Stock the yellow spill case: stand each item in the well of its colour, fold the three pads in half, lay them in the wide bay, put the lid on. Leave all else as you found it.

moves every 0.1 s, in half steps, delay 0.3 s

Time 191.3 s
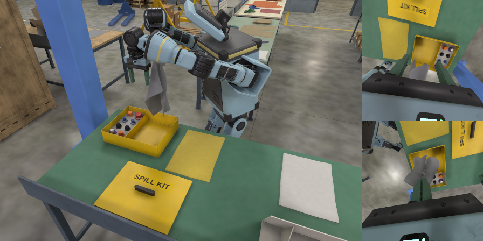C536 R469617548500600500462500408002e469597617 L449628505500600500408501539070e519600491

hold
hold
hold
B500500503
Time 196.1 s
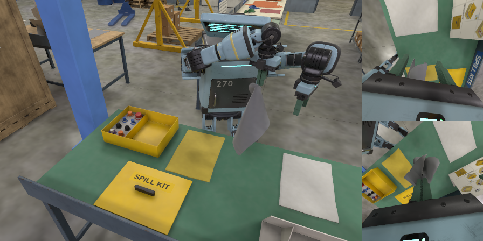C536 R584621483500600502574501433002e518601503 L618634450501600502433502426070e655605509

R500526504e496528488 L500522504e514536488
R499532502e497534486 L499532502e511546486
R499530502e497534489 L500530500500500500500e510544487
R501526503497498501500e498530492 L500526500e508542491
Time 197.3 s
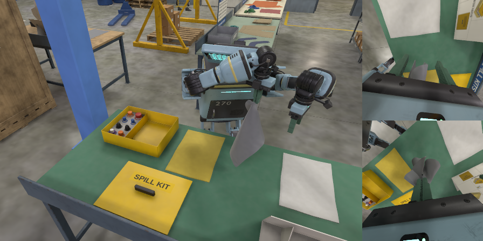C536 R584642484500600501575500433002e516623494 L618654450501600501433501426070e664633500

hold
hold
hold
R500502500
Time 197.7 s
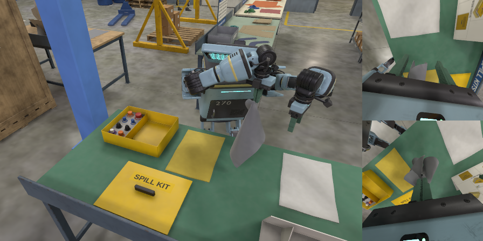C536 R584641483500600500575500433002e515622494 L618653450501600500433501426070e664632501

hold
hold
hold
hold
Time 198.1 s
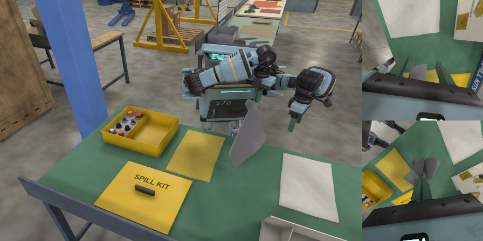C536 R584641484500600500575500433002e515622494 L618653450501600500433501426070e664632501

hold
hold
hold
hold
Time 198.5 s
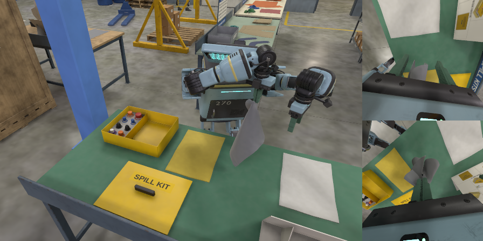C536 R584641484500600500575500433002e515622494 L618653450501600500433501426070e664632501

hold
hold
hold
hold
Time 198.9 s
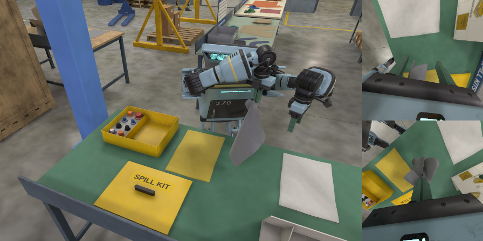C536 R584641484500600500575500433002e515622494 L618653450501600500433501426070e664632501

hold
hold
hold
hold
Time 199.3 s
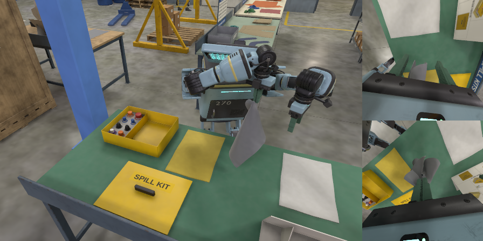C536 R584641484500600500575500433002e515622494 L618653450501600500433501426070e664632501

hold
hold
hold
hold
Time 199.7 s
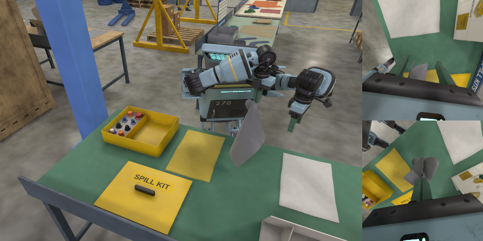C536 R584641484500600500575500433002e515622494 L618653450501600500433501426070e664632501

hold
hold
hold
hold
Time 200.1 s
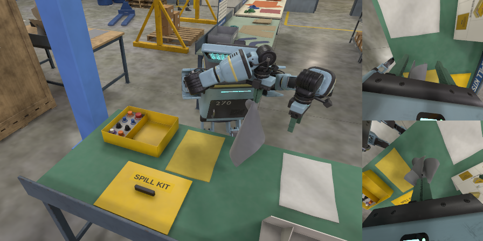C536 R584641484500600500575500433002e515622494 L618653450501600500433501426070e664632501

hold
hold
hold
hold
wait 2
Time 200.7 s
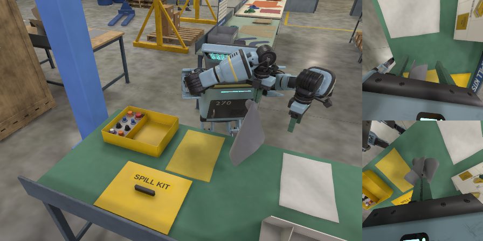C536 R584641484500600500575500433002e515622494 L618653450501600500433501426070e664632501

hold
hold
hold
hold
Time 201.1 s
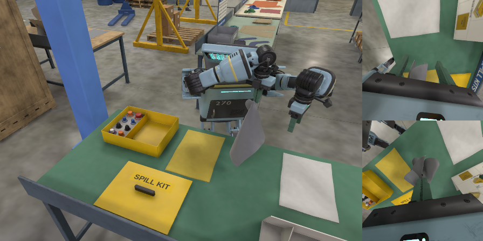C536 R584641484500600500575500433002e515622494 L618653450501600500433501426070e664632501

hold
hold
hold
R500500500499498502500 L504502500500498500500
